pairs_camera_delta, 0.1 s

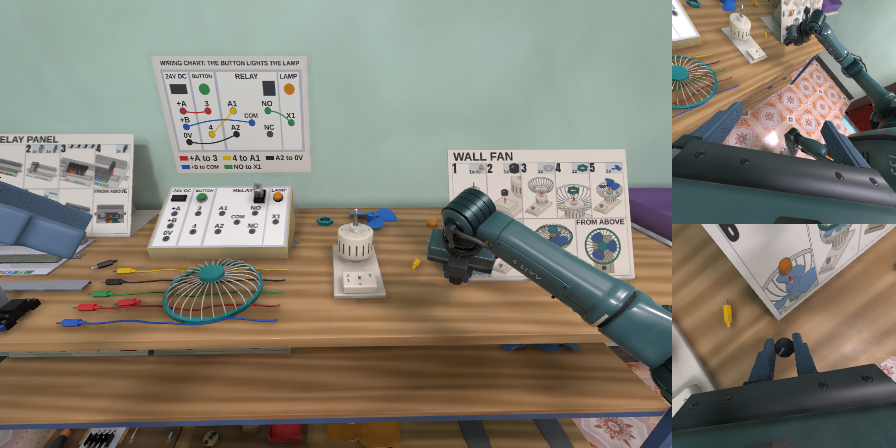R 249 103 637, 22 57 79, 90 19 -39, 25. L -224 3 257, 71 40 58, 59 12 -80, 110. Base. Head -2 26. Camera 426, 0 -90 -44

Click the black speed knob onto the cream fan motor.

R: position x=-27 y=-22 z=-10 rotation rx=-2.3 ry=-11.9 rz=-4.6 grip=-25 | L: position x=+0 y=+0 z=+0
